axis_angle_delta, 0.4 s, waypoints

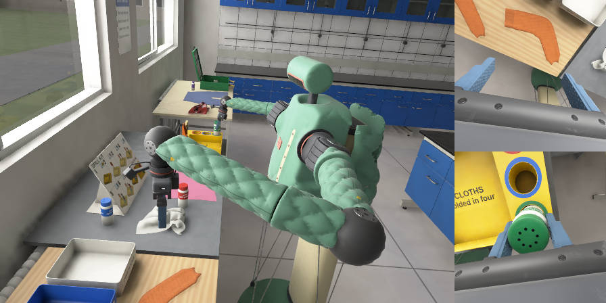R 256 -1066 126, 25 -5 -97, -21 -98 0, 51. L 674 440 436, 0 0 -100, 0 -100 0, 110. Base. Camera 673 1207 978, -20 -89 -42, -98 19 8

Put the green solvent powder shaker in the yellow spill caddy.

right position: 0.1 0.0 -1.0; rotation: -0.51 -0.86 0.11 0.1; gripper: 4.1
left position: 0.0 0.0 0.0
base: 0.0 0.0 0.0
